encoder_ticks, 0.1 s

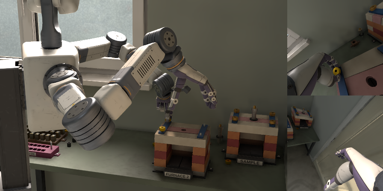R joints 108 89 -74 125 -92 88 -145, 419 -381 491, 0 0 -100, 100 0 0, 96, tips 15 -12 123, 21 106 124, 4 106 125, -13 107 122, -28 104 102. L joints 94 36 -116 98 61 -91 134, 566 249 206, 0 0 -100, -40 -92 0, 19, tips 16 -29 124, 24 -64 125, 6 -64 125, -10 -40 61, -21 -39 55. Torso joints 819. Base. Camera -41 -1502 896, 26 92 -30, 96 -27 0
3275,3064,1210,3466,1004,3047,404,96,15,-12,123,21,106,124,4,106,125,-13,107,122,-28,104,102,3115,2453,731,3168,2748,1009,3573,19,16,-29,124,24,-64,125,6,-64,125,-10,-40,61,-21,-39,55,819,0,0,2048

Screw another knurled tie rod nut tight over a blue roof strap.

3277,3063,1208,3467,1004,3048,404,96,15,-12,123,21,106,124,4,106,125,-13,107,122,-28,104,102,3156,2536,673,3269,2617,1182,3358,5,16,-46,119,23,-56,123,6,-56,122,-10,-40,58,-21,-39,53,820,0,0,2048
